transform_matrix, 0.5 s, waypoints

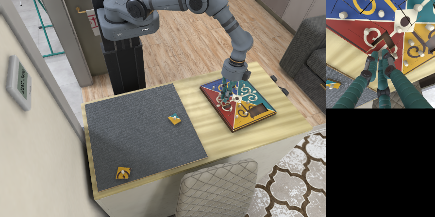R 579 381 69, 15 -9 -98, -1 100 -10, 11. Base. Camera 1136 -127 921, -56 19 -81, 32 95 0
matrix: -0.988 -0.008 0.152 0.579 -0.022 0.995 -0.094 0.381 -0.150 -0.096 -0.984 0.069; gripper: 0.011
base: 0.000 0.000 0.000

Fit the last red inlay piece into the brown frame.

matrix: -0.987 -0.017 0.161 0.579 -0.031 0.996 -0.085 0.393 -0.159 -0.089 -0.983 0.058; gripper: 0.000
